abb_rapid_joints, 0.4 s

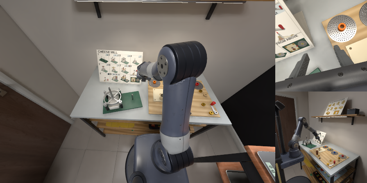R joints -17 34 91 -26 31 -134, 588 113 128, 49 -8 -87, -16 -99 0, 65. Torso joints 521. Base. Camera 16 156 680, 62 2 -78, 3 -100 0
MoveAbsJ [-17.2,33.5,90.7,-25.5,31.0,-134.1], vmax, fine, tool0;
g_MoveTo 64.7;
Set_torso [520.6];
Set_base [0.0,0.0,0.0];

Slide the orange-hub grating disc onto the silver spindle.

MoveAbsJ [-7.6,43.8,82.8,-27.4,28.3,-133.3], vmax, fine, tool0;
Set_base [0.0,0.1,0.0];
